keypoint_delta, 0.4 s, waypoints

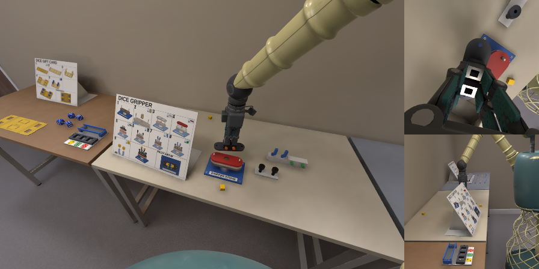R 122 452 504, -1 100 0, -4 0 -100, 24. Base. Camera 605, 0 65 76, 100 0 0

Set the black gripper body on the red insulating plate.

R484495456512501491493501511 B500500500
